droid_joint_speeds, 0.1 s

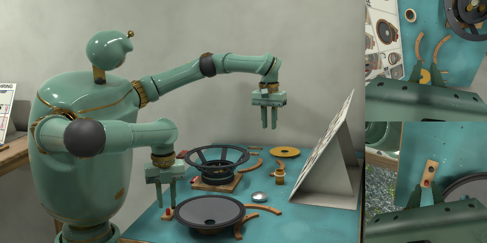R joints 122 41 -111 129 -112 89 118, 414 -152 49, -1 0 -100, 86 51 0, 26. L joints 127 38 -108 73 144 -111 -32, 622 284 165, 0 0 -100, -98 18 0, 22. Torso joints 191. Base. Camera 939 -1210 616, -38 88 -27, 92 38 -7

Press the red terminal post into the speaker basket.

[-0.14, -0.02, -0.07, -0.03, -0.15, -0.09, 0.07, 0.77, 0.00, 0.00, 0.00, 0.00, 0.00, 0.00, 0.01, 0.80, 0.000, 0.000, 0.000, 0.00]
